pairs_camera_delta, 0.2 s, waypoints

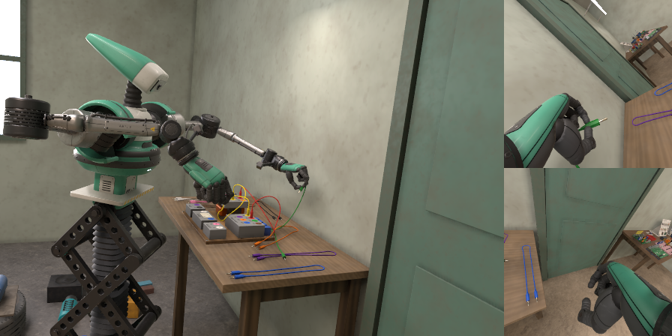R -100 96 1075, 2 91 42, 91 16 -38, 10, tips 17 29 106, 18 65 108, 7 44 74, -10 40 66, -21 39 59. L 215 85 1682, 44 89 -15, -61 42 68, 0, tips 17 -36 106, 18 -56 109, 7 -45 63, -10 -43 56, -22 -42 51. Base. Camera 545, 9 -98 -16

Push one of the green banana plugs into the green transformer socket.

R: position x=+0 y=+0 z=+0 rotation rx=-0.1 ry=+0.0 rz=-0.1 thumb thumb_x=+0 thumb_y=+0 thumb_z=+0 index index_x=+0 index_y=+1 index_z=+0 middle middle_x=+0 middle_y=+0 middle_z=-1 ring ring_x=+0 ring_y=+0 ring_z=+0 little little_x=+0 little_y=+0 little_z=+0 | L: position x=-31 y=-31 z=+49 rotation rx=+4.8 ry=+10.9 rz=-7.9 grip=+1 thumb thumb_x=+4 thumb_y=-25 thumb_z=-17 index index_x=+6 index_y=+24 index_z=-20 middle middle_x=+0 middle_y=+0 middle_z=+0 ring ring_x=+0 ring_y=+1 ring_z=+0 little little_x=+0 little_y=+0 little_z=+0 | base forward=+0 left=+0 turn_left=+0.0
